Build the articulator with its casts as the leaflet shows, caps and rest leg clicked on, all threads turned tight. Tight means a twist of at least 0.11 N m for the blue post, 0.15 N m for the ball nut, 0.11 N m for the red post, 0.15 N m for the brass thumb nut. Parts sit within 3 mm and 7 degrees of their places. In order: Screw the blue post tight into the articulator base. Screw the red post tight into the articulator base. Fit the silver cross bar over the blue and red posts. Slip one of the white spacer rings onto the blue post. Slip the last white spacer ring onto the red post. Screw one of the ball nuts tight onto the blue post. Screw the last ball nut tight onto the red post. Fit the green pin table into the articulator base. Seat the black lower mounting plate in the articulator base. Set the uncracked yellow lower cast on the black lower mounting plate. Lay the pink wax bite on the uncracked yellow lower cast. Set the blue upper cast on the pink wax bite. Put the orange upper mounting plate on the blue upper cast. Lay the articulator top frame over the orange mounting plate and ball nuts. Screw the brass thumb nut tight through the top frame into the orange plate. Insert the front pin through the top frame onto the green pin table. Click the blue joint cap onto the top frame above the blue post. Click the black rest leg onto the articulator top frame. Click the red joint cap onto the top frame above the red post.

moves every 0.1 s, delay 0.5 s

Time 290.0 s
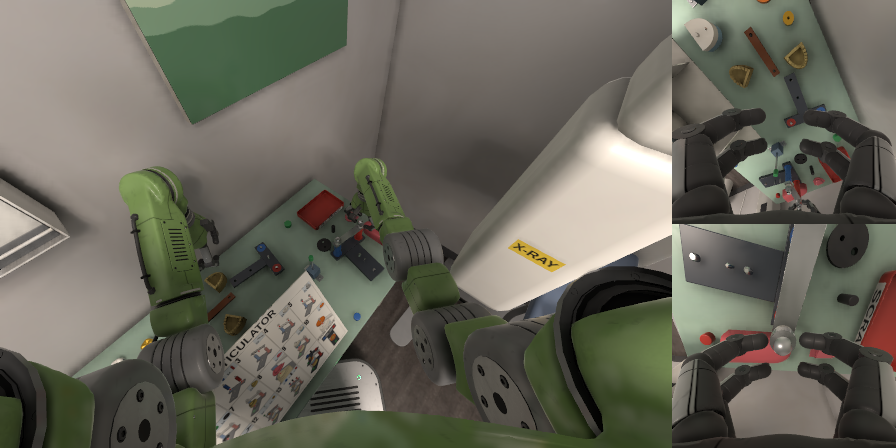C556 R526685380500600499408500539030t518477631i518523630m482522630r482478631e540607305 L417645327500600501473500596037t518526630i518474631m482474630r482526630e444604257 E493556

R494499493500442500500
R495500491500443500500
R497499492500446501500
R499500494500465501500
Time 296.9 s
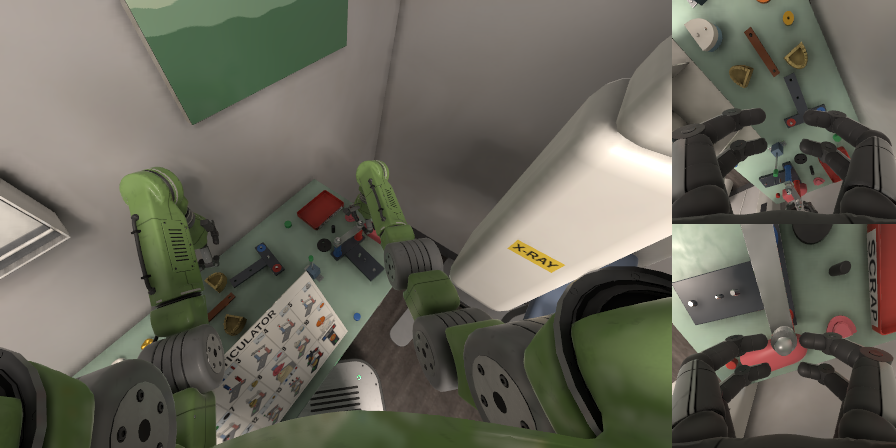C556 R529686378500600500451500587031t518477631i518523630m482523630r482477631e541612302 L417645327500600501473500596037t518526630i518474631m482474630r482526630e444605257 E493556

R501500498500503500500i500501500m500495500r500505500
R501499498500503500500m500495500r500505500
R501499498t500499500m500495500r500505500
R501500498500502500500m500495500r500505500
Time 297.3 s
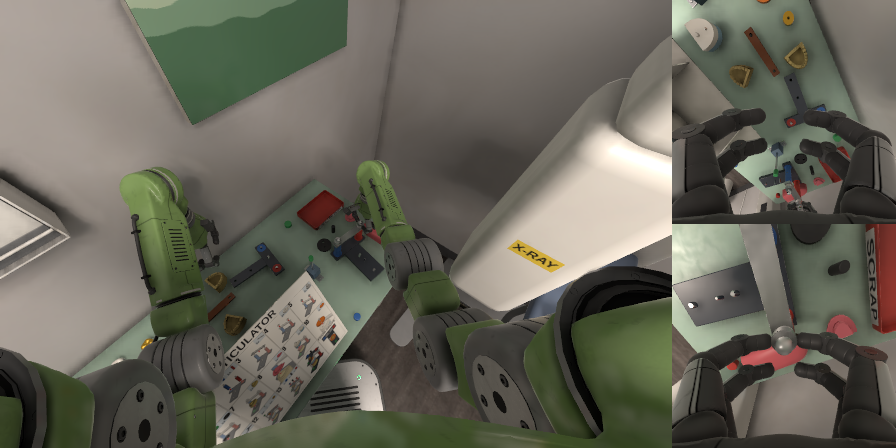C556 R529686378499600500453500589022t518482631i518520630m482518630r482482631e541612302 L417645327500600500473500596037t518526630i518474631m482474630r482526630e444605257 E493556

R500501498m500495500r500505500
R500502499500502500500m500495500r500505500
R501501498500507500500m500495500r500505500
R501500497500513500500t500512496i500486494m500489493r500512493
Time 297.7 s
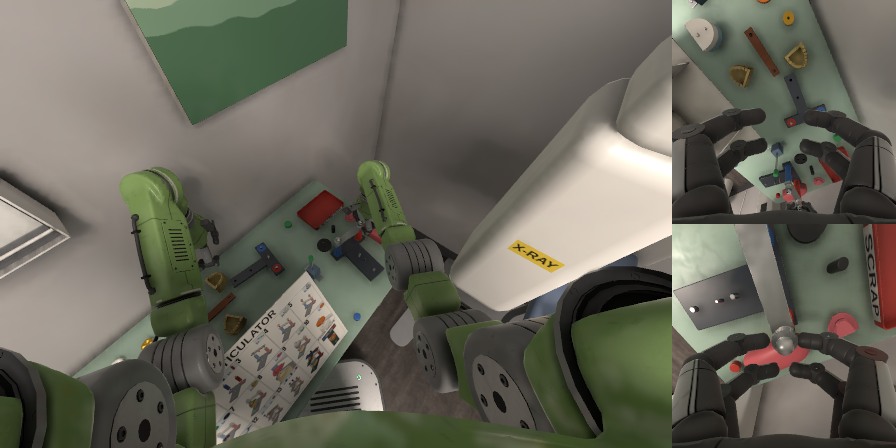C556 R529686378500600500457500590026t519479631i518521631m482512630r482488631e541612302 L417645327500600500473500596037t518526630i518474631m482474630r482526630e444605257 E493556

R501499496500517500500t500520490i500474485m500478482r500522482
R501499496500516500500t500524485i500468476m500471472r500529471
R501499497501510500500t500520486i500469477m500472474r500528474
Rt499521487i500468477m500471475r500529474
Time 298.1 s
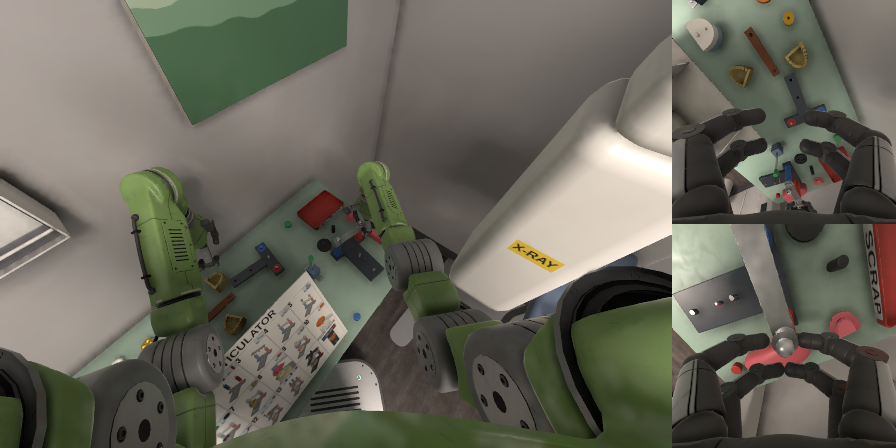C556 R529686377500600500462500592026t519479631i518521631m482507631r482493631e541612302 L417645327500600500473500596037t518526630i518474631m482474630r482526630e444605257 E493556

R501499499500501500500
R501499499
Ri500468476
hold
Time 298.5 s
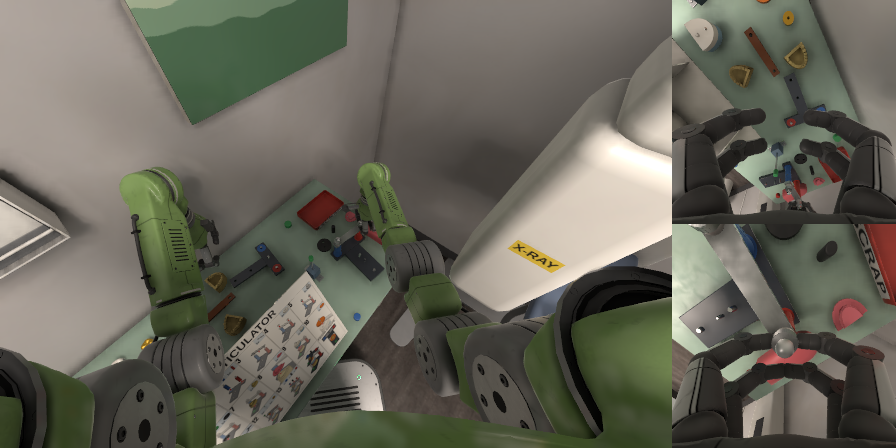C556 R529687376500600500481500598017t520485629i518518629m482505629r482495629e541612300 L417645326500600500473500596037t518526630i518474631m482474630r482526630e444605257 E493556

hold
R501500498500507500500
R501500497500514500500
R501500496500517500500
R501500497500516500500
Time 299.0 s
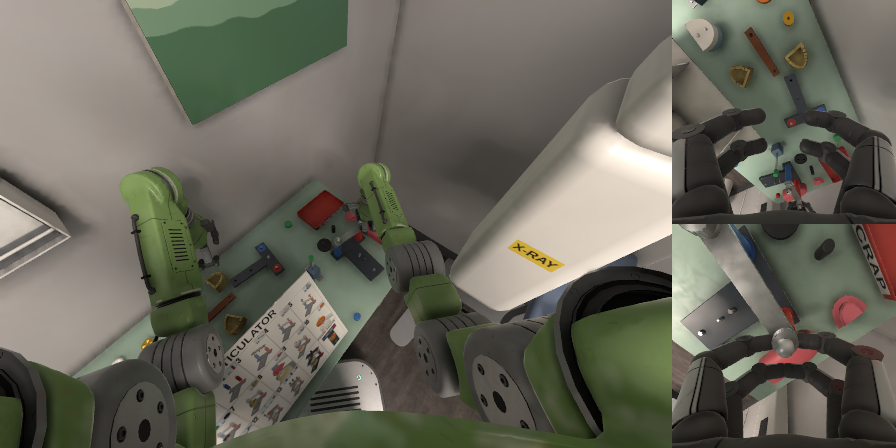C556 R529686376500600500482500598016t517486630i518518630m482505629r482495630e541612301 L417645327500600501473500596037t518526630i518474631m482474630r482526630e444605257 E493556

R501500498500511500500
hold
hold
hold
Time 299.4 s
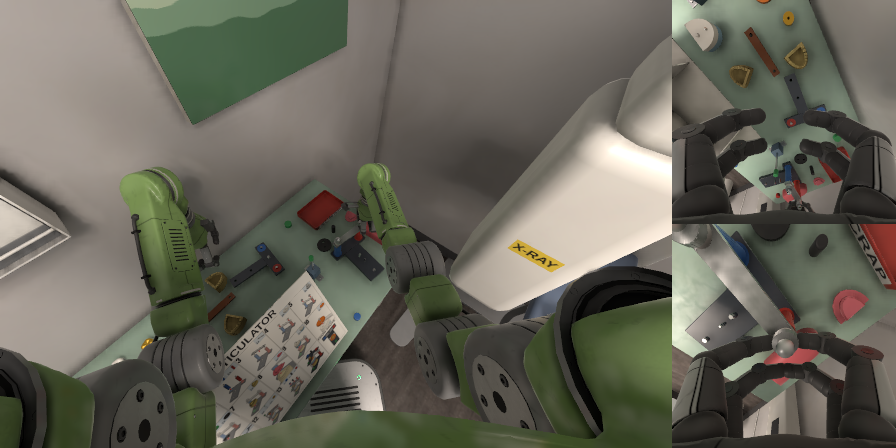C556 R529686376500600500498500600016t517486630i518518630m482505629r482495630e541612300 L417645327500600501473500596037t518526630i518474631m482474630r482526630e444605257 E493556

Rt502520484i499468476
hold
hold
Re501507499
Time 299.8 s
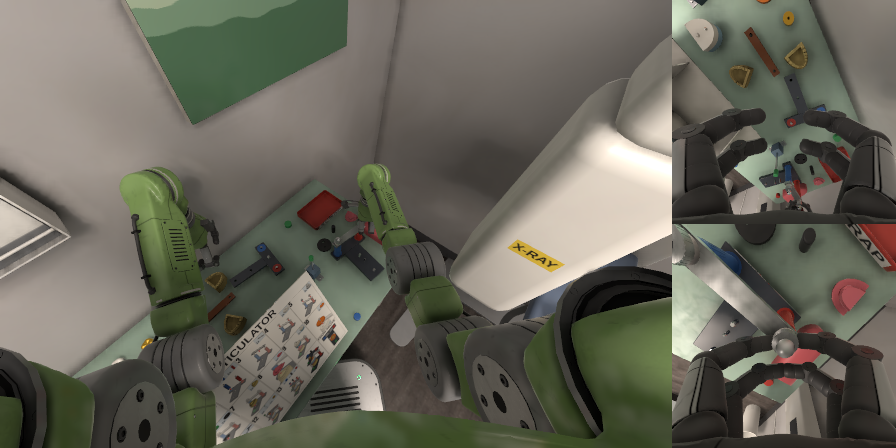C556 R529686375500600500507500600016t517486630i518518630m482505629r482495630e541611300 L417645327500600501473500596037t518526630i518474631m482474630r482526630e444605257 E493556

hold
Ri499468476
R501499499500501500500i499468476
R501499498500507500500i498468476
R501500497500514500500i498468476e500503499
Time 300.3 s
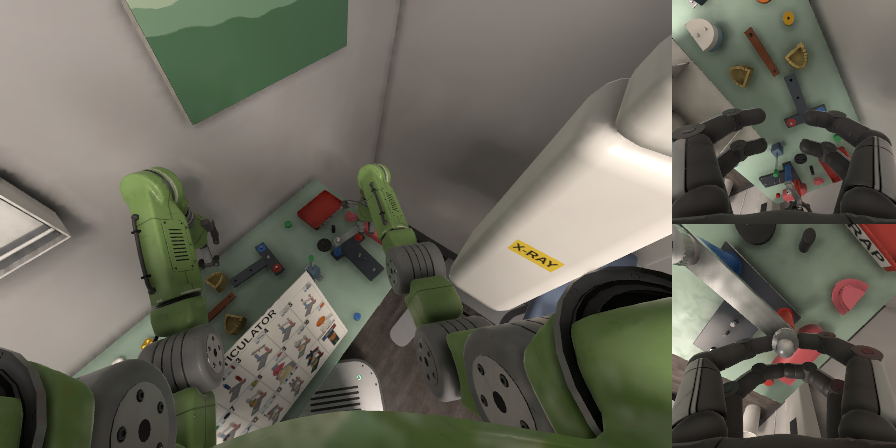C556 R529686375500600500507500600016t517486630i518518630m482505629r482495630e541612300 L417645327500600501473500596037t518526630i518474631m482474630r482526630e444605257 E493556

R501500497500517500500i498468476
R501499497500517500500i498468476
R501499498500511500500i498468476
R501499499500505500500i498468476
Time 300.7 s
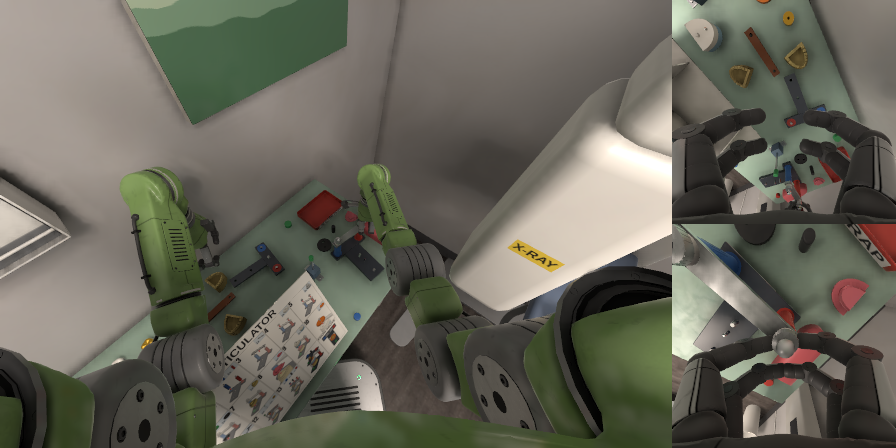C556 R529686375500600500508500600016t517486630i518518630m482505629r482495630e541612299 L417645327500600501473500596037t518526630i518474631m482474630r482526630e444605257 E493556

Ri498468476
Ri498468476
Ri497468476
Ri497468476
